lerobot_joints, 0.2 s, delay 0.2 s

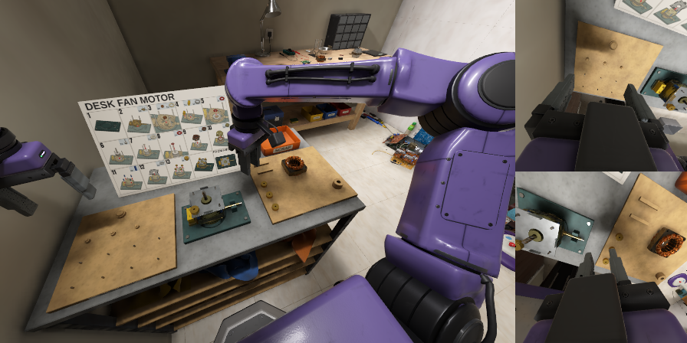R joints 147 35 53 104 -16 -101 52, 447 -146 148, 0 0 -100, 50 -86 0, 31. L joints 170 13 6 97 12 -89 34, 478 269 178, 0 0 -100, 0 -100 0, 94. Torso joints 609. Base. Head -23 46. Camera 124 -32 477, 64 -27 -72, -39 -92 0
{"right_j1.pos": 146.7, "right_j2.pos": 35.3, "right_j3.pos": 53.3, "right_j4.pos": 104.5, "right_j5.pos": -16.2, "right_j6.pos": -100.7, "right_j7.pos": 52.4, "right_grip.pos": 33, "left_j1.pos": 169.6, "left_j2.pos": 12.7, "left_j3.pos": 6.3, "left_j4.pos": 96.7, "left_j5.pos": 11.9, "left_j6.pos": -88.7, "left_j7.pos": 33.9, "left_grip.pos": 100, "t1.pos": 609.4, "forward.pos": 0.0, "left.pos": 0.0, "turn_left.pos": 0.0, "pan.pos": -23.0, "tilt.pos": 45.9}

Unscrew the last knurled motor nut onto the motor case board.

{"right_j1.pos": 158.2, "right_j2.pos": 14.2, "right_j3.pos": 44.2, "right_j4.pos": 102.8, "right_j5.pos": -1.1, "right_j6.pos": -86.1, "right_j7.pos": 106.5, "right_grip.pos": 33, "left_j1.pos": 169.6, "left_j2.pos": 12.8, "left_j3.pos": 6.2, "left_j4.pos": 96.8, "left_j5.pos": 11.9, "left_j6.pos": -88.6, "left_j7.pos": 33.9, "left_grip.pos": 100, "t1.pos": 609.7, "forward.pos": -0.2, "left.pos": 0.1, "turn_left.pos": 0.0, "pan.pos": -22.9, "tilt.pos": 45.9}
